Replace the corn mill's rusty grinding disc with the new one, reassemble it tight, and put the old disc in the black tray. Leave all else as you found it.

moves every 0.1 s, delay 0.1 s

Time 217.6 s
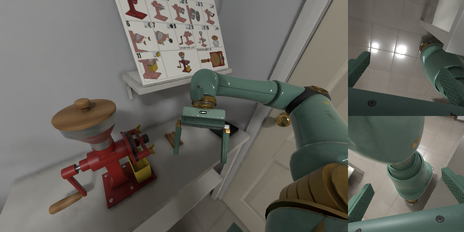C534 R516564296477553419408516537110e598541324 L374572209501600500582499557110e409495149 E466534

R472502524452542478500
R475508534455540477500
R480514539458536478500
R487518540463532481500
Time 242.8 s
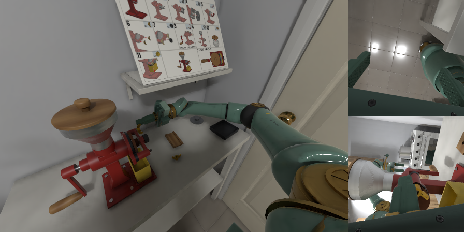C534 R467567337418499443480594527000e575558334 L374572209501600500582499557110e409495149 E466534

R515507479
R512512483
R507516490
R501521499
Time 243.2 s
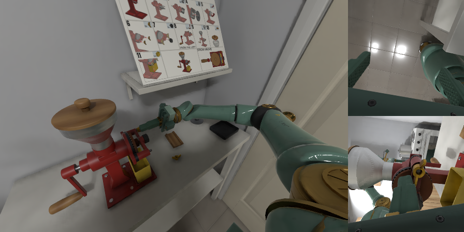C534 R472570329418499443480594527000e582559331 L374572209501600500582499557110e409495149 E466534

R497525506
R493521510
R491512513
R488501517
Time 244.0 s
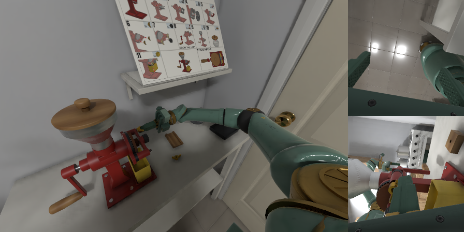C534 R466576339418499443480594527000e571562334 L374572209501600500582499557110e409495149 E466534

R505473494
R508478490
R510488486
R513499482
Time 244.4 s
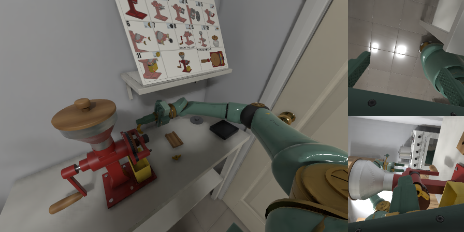C534 R468567337418499443480594527000e577557333 L374572209501600500582499557110e409495149 E466534

R515506479
R513512483
R508514489
R502513496
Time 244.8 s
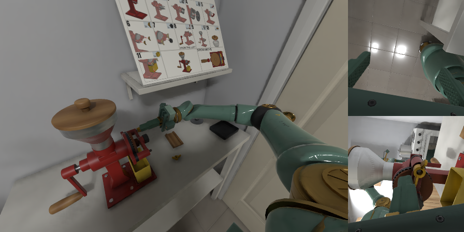C534 R473570330418499443480594527000e583559331 L374572209501600500582499557110e409495149 E466534

R500510500
R499506501
hold
hold
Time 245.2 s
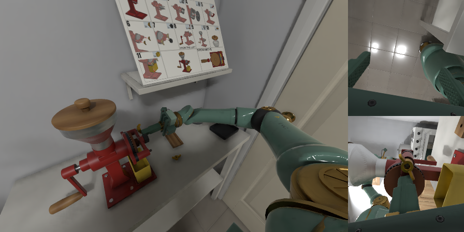C534 R473573330418499443480594527000e582560331 L374572209501600500582499557110e409495149 E466534

hold
R508500505
R514500511500500500532
R506498518499500499500
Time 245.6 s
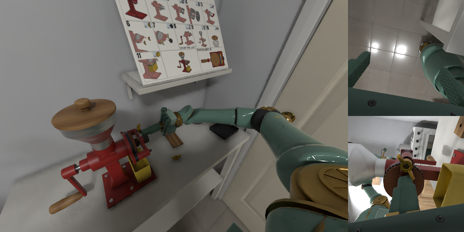C534 R475574331418499443480594527000e584559330 L374572209501600500582499557110e409495149 E466534

R492498520498500498500
R486498510497500498500
R487499498497500498500
R489499492497500498500
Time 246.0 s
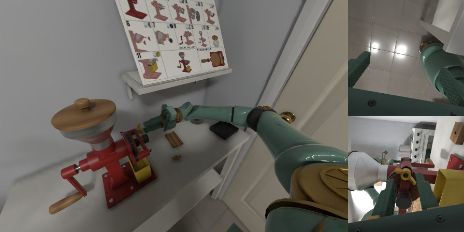C534 R473573337418499443482595524032e579560332 L374572209501600500582499557110e409495149 E466534

R490499492497500498500
R492499495
R496499497
hold
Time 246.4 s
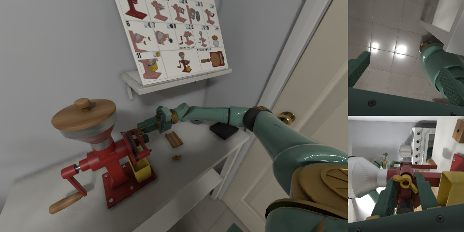C534 R468573334418499443485597521032e576560333 L374572209501600500582499557110e409495149 E466534

hold
hold
R500500500500500500468
hold
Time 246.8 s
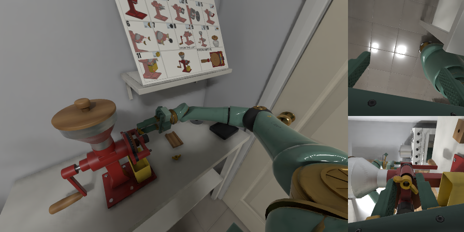C534 R468573334418499443485597521032e576560333 L374572209501600500582499557110e409495149 E466534

hold
hold
R500500499508500505500e501498500
R500500499522500515500
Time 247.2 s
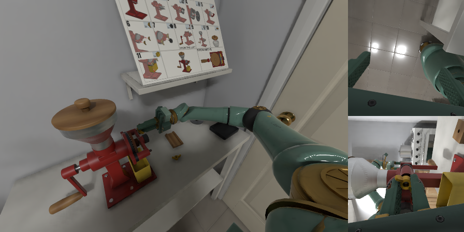C534 R468573334418499443484596522016e576560333 L374572209501600500582499557110e409495149 E466534

R500500499533500523500
R501499500536500525500
R501499500536500525500
R501499500536500526500e500508498
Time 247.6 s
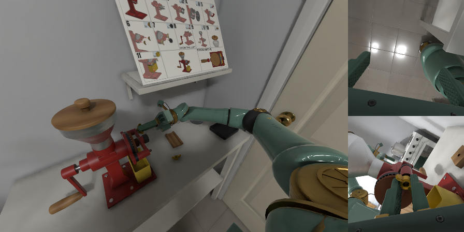C534 R468573334418500443457566562016e577564332 L374572209501600500582499557110e409495149 E466534

R500499500536500526500
R500499500536500526500
R502499500528500520500
R504500501514500510500
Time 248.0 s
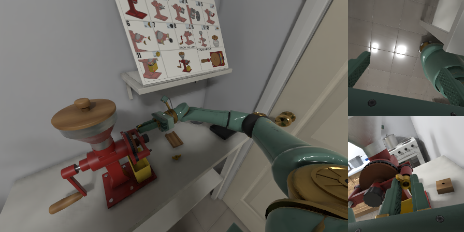C534 R468573334418499443443514581016e577567331 L374572209501600500582499557110e409495149 E466534

R504500502
hold
R500499500
hold
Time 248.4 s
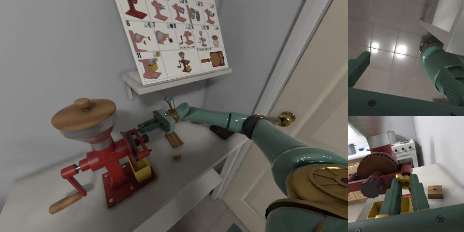C534 R469573334418499443443499582016e577568330 L374572209501600500582499557110e409495149 E466534

hold
R510500506
R519501512500500499500
R522507508501500493500
R520513499503500486500
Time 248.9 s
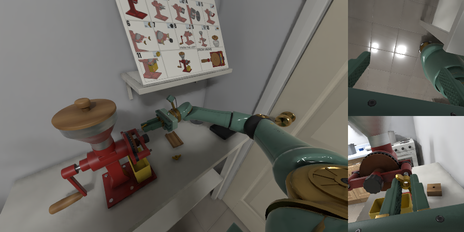C534 R473573337418500443443499582016e579567330 L374572209501600500582499557110e409495149 E466534

R517516493504501482500
R514517491504501481500
R514518490504502481500
R515517491504502481500e512481498
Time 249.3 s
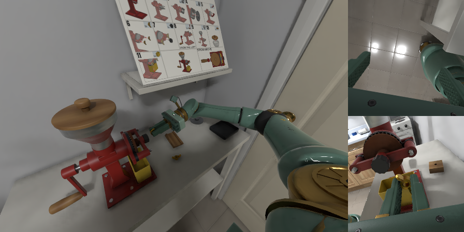C534 R481581335420525445446510583016e588559328 L374572209501600500582499557110e409495149 E466534

R516516492504503481500
R516516492504503481500
R517516493504503481500
R518515494505504481500
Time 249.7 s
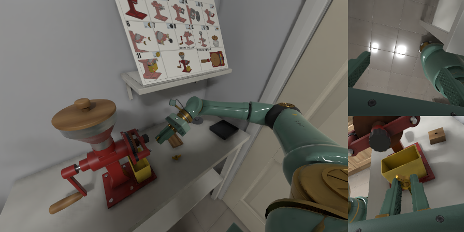C534 R487587332427546450453518586016e591554328 L374572209501600500582499557110e409495149 E466534

R519514494505505482500
R520513495505505482500
R521512496506505482500
R521512497506505482500
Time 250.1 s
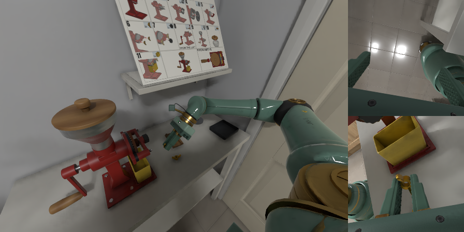C534 R496595329441570460466524591016e596549325 L374572209501600500582499557110e409495149 E466534

R521510498506506482500
R522509498506506482500
R523508498507507483500
R523508499507507483500
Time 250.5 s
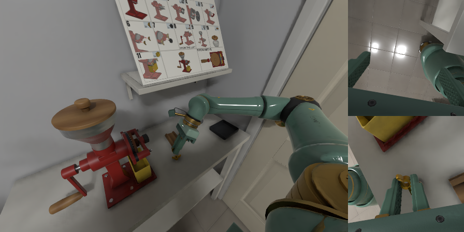C534 R505599328459587472481522596016e598546324 L374572209501600500582499557110e409495149 E466534

R523506499508507483500
R524505499508507483500
R524503500508507484500
R524503500508507484500
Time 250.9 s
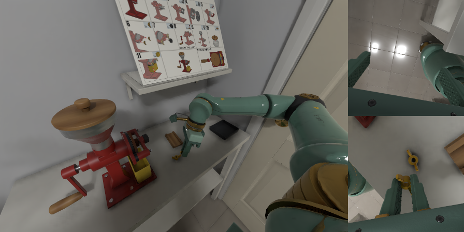C534 R515602328479597486496513599016e598544324 L374572209501600500582499557110e409495149 E466534

R523504499509507485500
R520507499508506487500
R513517499505504491500
R506525499
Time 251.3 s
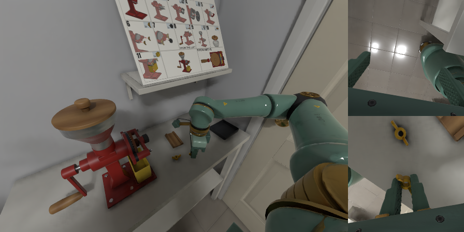C534 R524605328498600499508501600016e597544325 L374572209501600500582499557110e409495149 E466534

R502521499
R501513499
hold
R500501500
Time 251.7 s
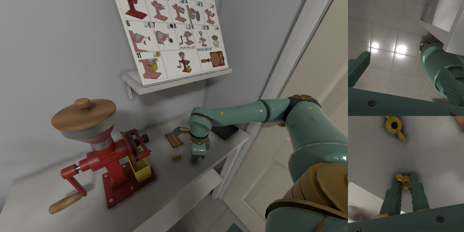C534 R525613328500600500508500600016e597547325 L374572209501600500582499557110e409495149 E466534

hold
hold
R500500500500500500516
hold
hold
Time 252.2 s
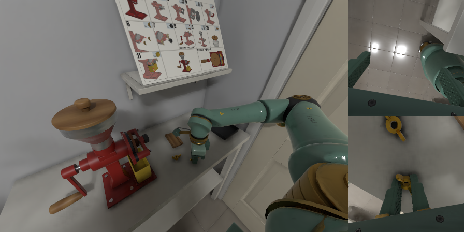C534 R525613328500600500508500600032e596547325 L374572209501600500582499557110e409495149 E466534

hold
R500494500
R500483500
R498475499499501501500
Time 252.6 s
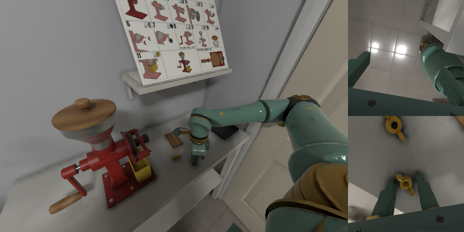C534 R525611328500600500508500600032e597546325 L374572209501600500582499557110e409495149 E466534

R494472499498503504500e504490498
R488478499495505507503e502492499
R483489498491507510500
R479497499489509513500
